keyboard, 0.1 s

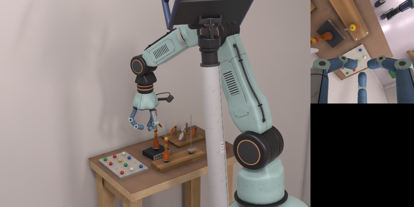R -48 763 1702, 1 100 0, -43 0 -90, 23, tips 0 -19 132, 17 10 133, -17 10 132. Base. Camera 937, -1 36 93, 100 2 0

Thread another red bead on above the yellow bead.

> a14 f15 s6 x1
